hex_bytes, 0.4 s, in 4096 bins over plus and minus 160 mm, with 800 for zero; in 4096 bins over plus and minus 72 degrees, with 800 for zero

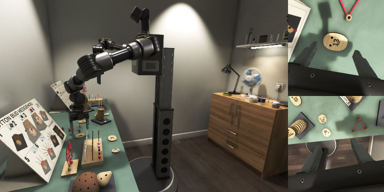R -413 183 1363, -1 100 -1, -42 0 91, 66. L -407 425 894, 1 100 1, 79 -1 62, 81. Base. Camera 480, 0 22 98, 100 -2 0

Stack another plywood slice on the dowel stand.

82E99E7097FA80986D66880C7FF8528027FC7F3439800800800
